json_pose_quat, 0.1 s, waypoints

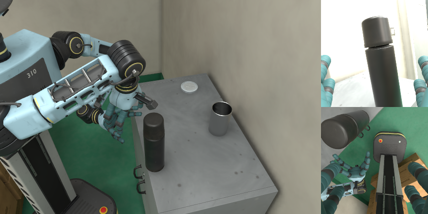R 447 83 363, -21 11 -97, 2 -99 -12, 89, tips 19 -53 131, 19 52 131, -19 52 131, -19 -52 131. L 355 196 164, 97 3 23, 8 -98 -18, 112, tips 19 66 131, 19 -66 131, -19 -66 131, -19 66 131. Camera 819 -330 913, -38 62 -69, 85 52 0
{"right": {"position": [0.447, 0.083, 0.363], "rotation": [0.059, -0.993, -0.018, 0.105], "gripper": 0.089, "thumb": [0.019, -0.053, 0.131], "index": [0.019, 0.052, 0.131], "middle": [-0.019, 0.052, 0.131], "ring": [-0.019, -0.052, 0.131]}, "left": {"position": [0.355, 0.196, 0.164], "rotation": [0.087, -0.618, 0.048, -0.780], "gripper": 0.112, "thumb": [0.019, 0.066, 0.131], "index": [0.019, -0.066, 0.131], "middle": [-0.019, -0.066, 0.131], "ring": [-0.019, 0.066, 0.131]}}

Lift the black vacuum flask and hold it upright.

{"right": {"position": [0.448, 0.084, 0.363], "rotation": [-0.001, -0.998, -0.059, 0.001], "gripper": 0.088, "thumb": [0.019, -0.052, 0.130]}, "left": {"position": [0.360, 0.180, 0.124], "rotation": [0.023, -0.706, -0.019, -0.708]}}
